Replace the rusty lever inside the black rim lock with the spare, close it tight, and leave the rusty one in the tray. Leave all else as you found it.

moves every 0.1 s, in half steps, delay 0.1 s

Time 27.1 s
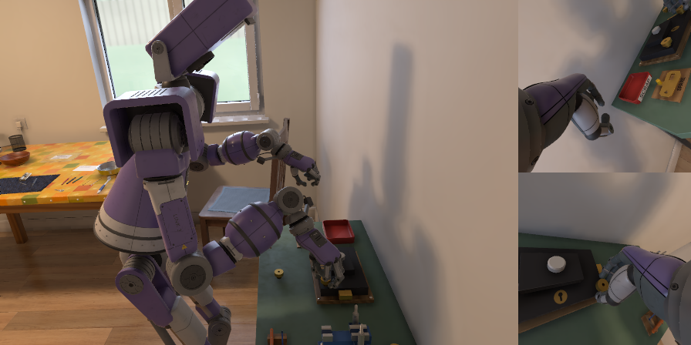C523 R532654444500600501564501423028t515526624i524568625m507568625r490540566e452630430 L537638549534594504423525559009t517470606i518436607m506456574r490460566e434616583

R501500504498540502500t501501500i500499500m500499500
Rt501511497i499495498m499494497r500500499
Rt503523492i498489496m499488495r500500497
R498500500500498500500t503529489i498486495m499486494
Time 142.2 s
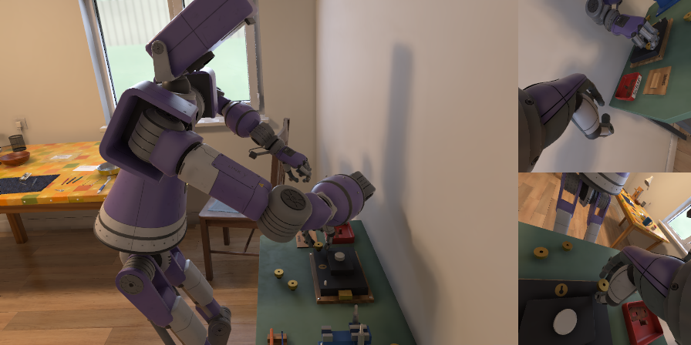C523 R534654482500600501410500544030t515524624i524569625m506569625r490540566e508593424 L530635551534594506429521567010t518471607i518436608m506456574r490459566e448567614

R502500500498430500500t500504500i500497500m500495500
R502500500498470500500t500503500i500497500
Rt500503500i500497500m500499500
Rt500499500i500501500
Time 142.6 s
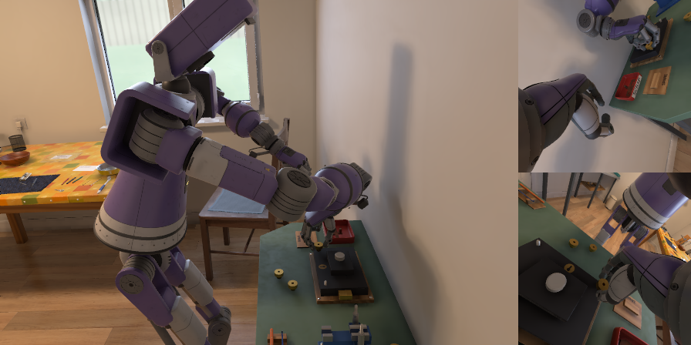C523 R534654482500600500400500494022t515528624i524566625m506564626r490540566e511590436 L530635551534594506429522567010t518471607i518436608m506456574r490459566e448567614

R500500500500506498500t501511497i499497499m500494497r500500499
R500502500500540498500t502523492i499491497m500488495r500500497e496504468
R500502498500582500500t503531488i498486496m499484493
R500500498500606502500t503526490i498488496m499486494r500500497
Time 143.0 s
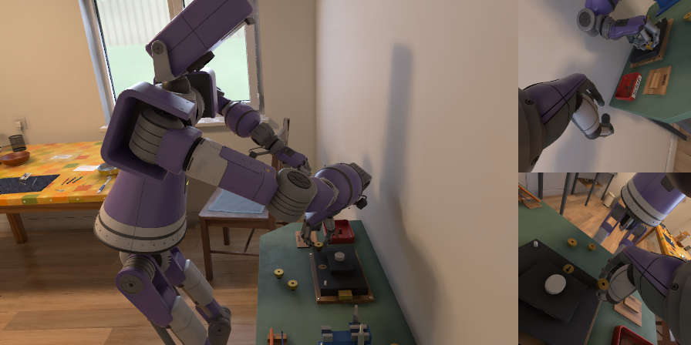C523 R534654482501600500400501505019t515530624i523565625m506563625r490541564e511590434 L530635551534594506429522567010t518471607i518436608m506456574r490459566e448567614

R498500498500608500500t504527489i498487496m499485494r500500497
R498500498500612500500t504526490i498489496m500486494e450526402
R498500498502612500500t504524491i499490497m500487495r500500497
R498500498502612500500t504521492i499491497m500489495
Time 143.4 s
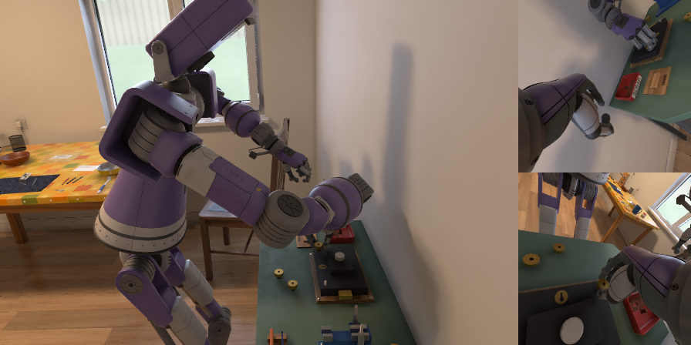C523 R534654482500600499441501580017t514531624i523564624m506563625r490541560e500596411 L530635551534594506429522567010t518471607i518436608m506456574r490459566e448566614

R498500498502608500500t504519494i499493498m499490496r500501497
R498502500502608500500t504516494i498494498m499491496
R496500501502606500500t503514495r500501498e438530460
R496500503500608498500m500492497r500501499e433550485
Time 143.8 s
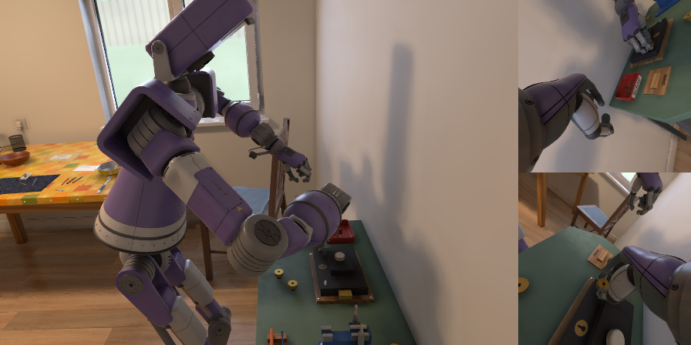C523 R534654482500600499505501600018t515531624i524564625m506563625r490541557e491599400 L530635551534594506429522567010t518471607i518436608m506456574r490459566e448566614

R498500502500608498500t503518494i499492498m500490496
R498500502500610498500t503522492i499490497m500488495r500501499
R498500502500610498500t503523492
R500500502500610498500i499489497m500487495
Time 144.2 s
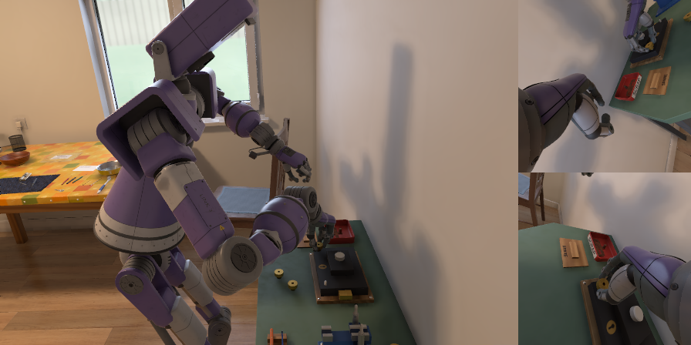C523 R534654482499600500575501567018t515531623i523564625m505563625r490542556e478610401 L530635551534594506429522567010t518471607i518436608m506456574r490459566e448566614

R500500502500612498500
R500500502500612498500
R500500502498614500500t503519494i498492498m500490496e490536620
R500500502498614500500t501508498i499497499m500496499e507518620
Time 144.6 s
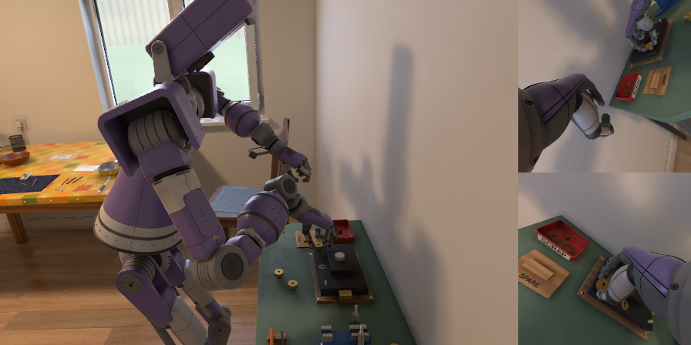C523 R534654482500600501600500494017t514531624i524563625m506562625r490543556e470623420 L530635551534594506429522567010t518471607i518436608m506456574r490459566e448566614

R500500502498606500500t500500499i500501500m500501500
R498500502498574500500t500499500m500501500
R498500502498530500500t501499500i500502500m500502500
R500500500498472500500t501499500i500503500m500502500
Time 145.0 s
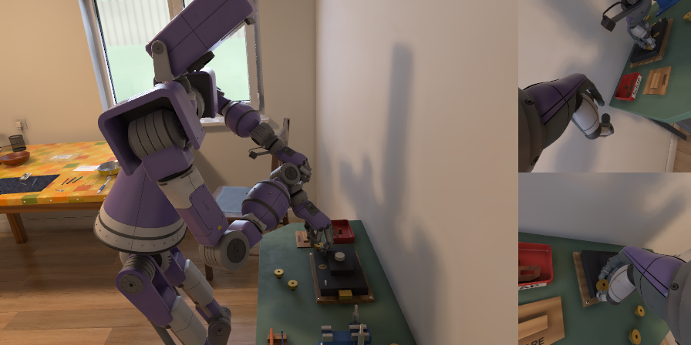C523 R534654482500600501571500430021t513529624i524564625m506564625r490543556e471626442 L530635551534594506429522567010t518471607i518436608m506456574r490459566e448567614

R500498500498422500500t501497500i500504500m500503499e502496413
R498498498498394500500i500503500m500503499
R500498498500388500500t500498500i500501500
R498498500500388502500t500498500m500502500r500498504e514460381
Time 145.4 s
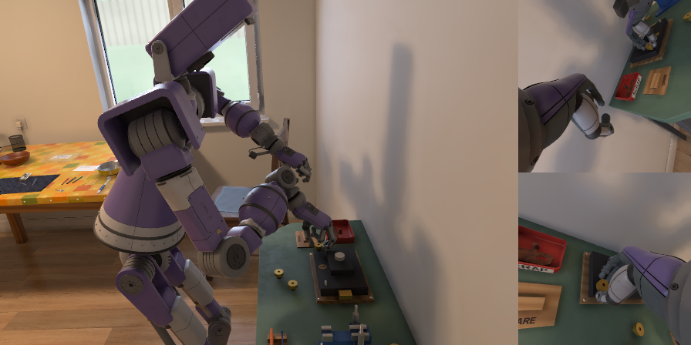C523 R534654482500600499594499466027t515526624i524568625m506567625r490543556e471625429 L530635551534594506429522567010t518471607i518436608m506456574r490459566e448567614

R498498500500388502500i500501500r500499505
R500500498500386502500m500501501r500499505
R500500498502388502500r500499506
R502498500502388502500t501499501r500499505
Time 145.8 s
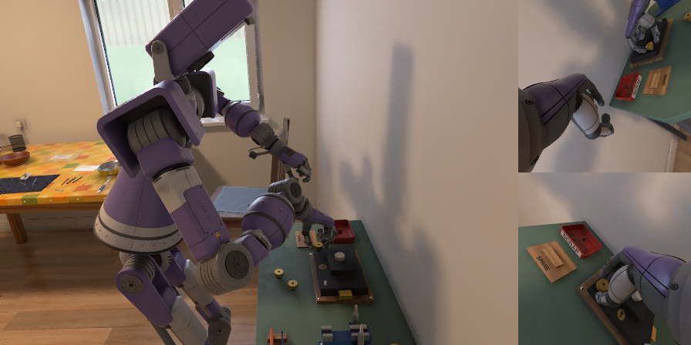C523 R533654482500600498590501544030t514524624i524569625m506569625r490542560e475615406 L530635551534594506429522567010t518471607i518436608m506456574r490459566e448566614

R502498500502390502500r500499504
R504498497502390502500
R504498499502394502500
R504498501502394502500
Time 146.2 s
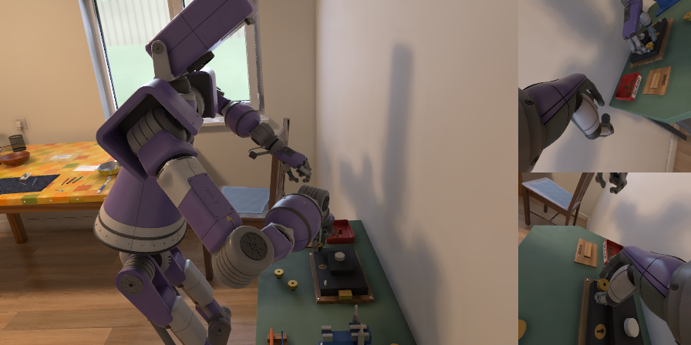C523 R533654482500600498531502595031t515523625i524569625m506569626r490540566e487601398 L530635551534594506429522567010t518471607i518436608m506456574r490459566e448567614

R502498502502390502500
R502498502502388502500
R501498504500390500500
R503500504500388500500
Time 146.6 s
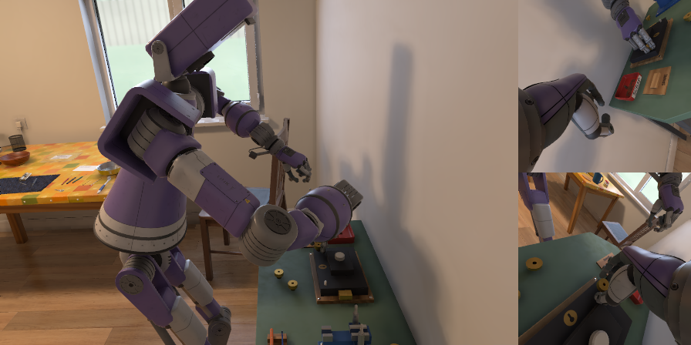C523 R534654482500600500455500589031t516523625i524569625m506569626r490540566e499596408 L530635551534594506429522567010t518471607i518436608m506456574r490459566e448567614

R502502502498388500500t499502500m500498500
R500502502498388500500t499506500i500497501m500495500
R500500502498390500500m500495500
R500500502498420500500t500505500i500496500m500495500e521476566
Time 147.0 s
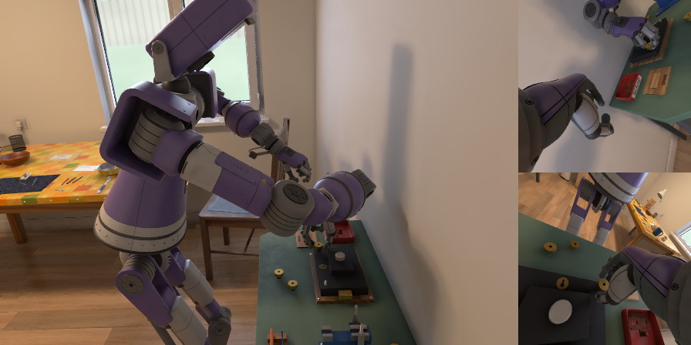C523 R534654482501600501404500530027t515526625i524569625m506567626r490540566e509592428 L530635551534594506429521567010t518471607i518436608m506456574r490459566e448567614

R500498502498464500500t500502499i500498499m500499499
Rt501513496i499494498m500494497r500500499
R500500498t502522492i498490497m500490495r500500497
Rt502526490i498488496m500488495
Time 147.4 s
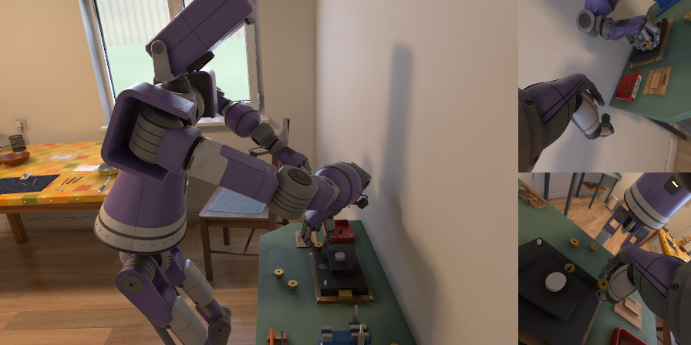C523 R534654482500600500400500494021t515530624i524565625m506564625r490540566e512589436 L530635551534594506429522567010t518471607i518436608m506456574r490459566e448567614

Rt503526490i498488496m500488495r500500497
R500500498498514500500t503526490i498487496m500488495r500500497
R500500498500554500500t503525490
R498500498500592500500t503523492i499489497m500489496r500500497
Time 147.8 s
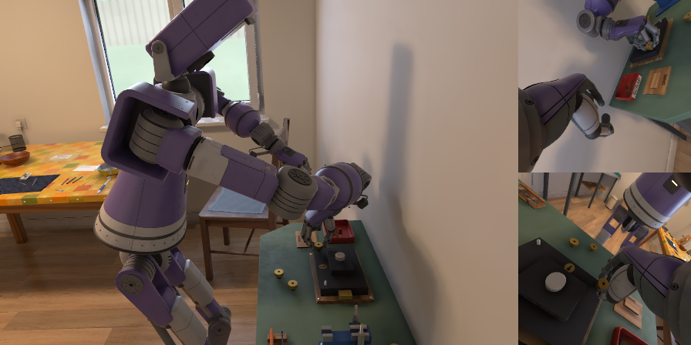C523 R534654483500600500400500497018t514531624i524565625m506563625r490540562e512589436 L530635551534594506429522567010t518471607i518436608m506456574r490459566e448567614

R497500496500608500500t504522492m499490496e469526405
R497500496500610500500t504521493i499491498m499491497r500501497
R498500498500612500500t504518494i498492498m500492497
R498500498502612500500t504516495i498493498m500493497
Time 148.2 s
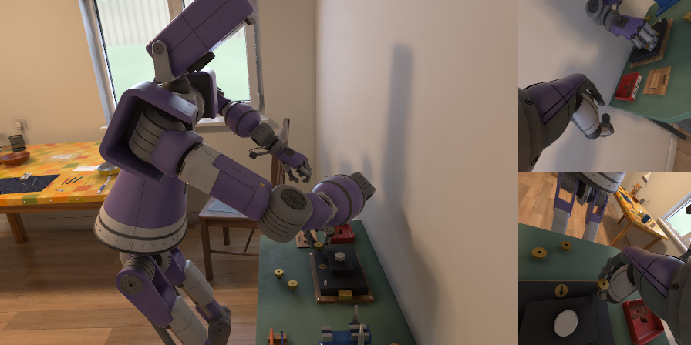C523 R534654482500600499422501563018t513531624i524564625m505563625r490540558e506594419 L530635551534594506429522567010t518471607i518436608m506456574r490459566e448566614

R498500498502610500500t504514496i498494498m500494498r500501499
R498500498502610500500t504513496
R496500501502608500500r500501499
R496500501502608500500t503515495i499492498m500493497r500501499e435536469
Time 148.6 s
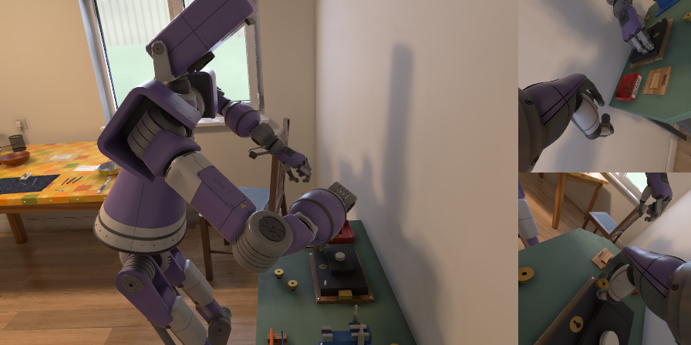C523 R534654482500600499492501600019t515531624i523565625m506564625r490542557e493598402 L530635551534594506429522567010t518471607i518436608m506456574r490459566e448566614

R496500503502610500500t503518495i499491498m500491497
R498500502500612498500t503519494i499491497m500491496
R498500502500612498500t504520493i499490497m500490496
R498500502502612498500t504519493i499491497m500491496
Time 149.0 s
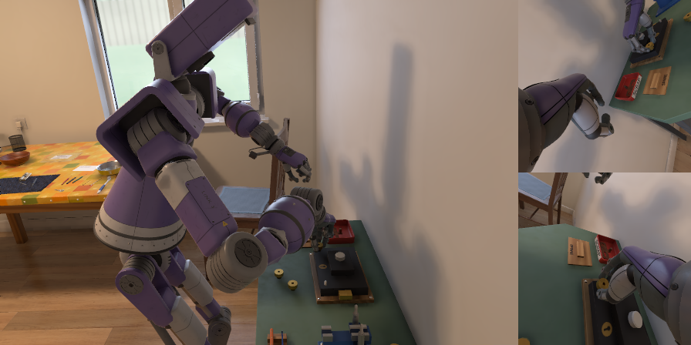C523 R534654482499600499564501577018t514531624i524565625m506564625r490543556e481607399 L530635551534594506429522567010t518471607i518436608m506456574r490459566e448566614

R500500502502612498500t504518494i498492498
R501500504500612498500
R501500504498612500500
R501500504498614500500t502513496i499494498m500495498e496530620
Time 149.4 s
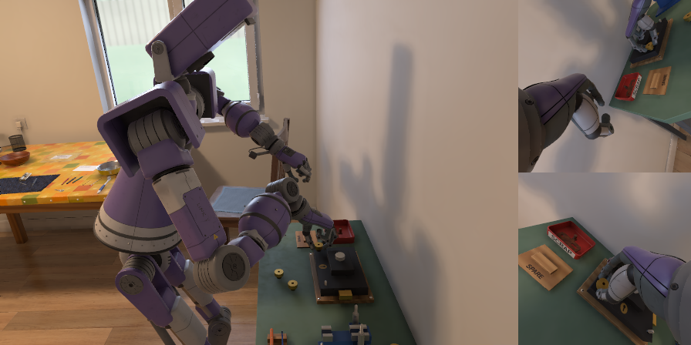C523 R533655482500600500600500508018t515531624i524565625m506563624r490543556e472621415 L530635551534594506429522567010t518471607i518436608m506456574r490459566e448567614

R500500502498612498500t501504499i500498499m500498499
R502498502498600498500t500499500i500501500m500501500e509506606
R500498502498562500500t500499500i500502500m500502500
R500498502500514500500t501499500i500503500m500502500
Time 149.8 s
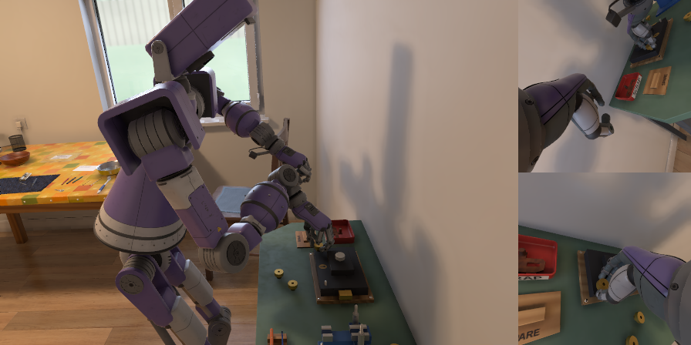C523 R534654482500600500576500435021t515529624i524565625m506564625r490543556e471626439 L530635551534594506429522567010t518471607i518436608m506456574r490459566e448567614

R500498500500456498500t501498500i500503500m500502500
R500500498500412498500t500497500i500503500m500503500e499494403
R500498498500392500500i500501500
R500498498500390502500t500498500r500499502
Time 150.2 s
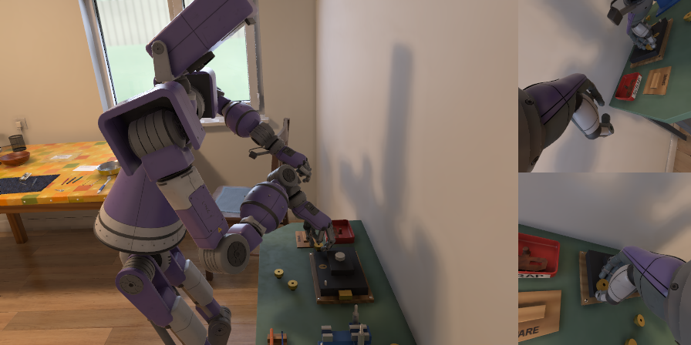C523 R534654482500600500593500463027t515526624i524569625m506568625r490543556e472624426 L530635551534594506429522567010t518471607i518436608m506456574r490459566e448566614

R498498500500390500500t500498500m500501500r500499505e516454385
R500498500500390500500i500501500r500499505
R500498498502390502500r500499506
R500500498502390502500m501501500r500499505
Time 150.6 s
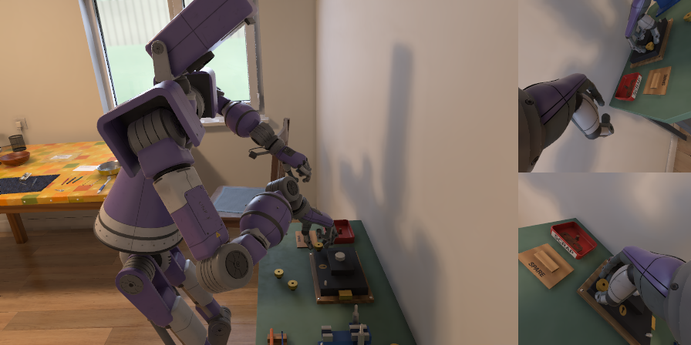C523 R533654482500600498595500532030t515525624i524569625m506569625r490542560e475617409 L530635551534594506429522567010t518471607i518436608m506456574r490459566e448566614

R502498498502390502500r500499504
R504498499502394502500
R504498499502396502500r500500501
R504498499502396502500r500500501
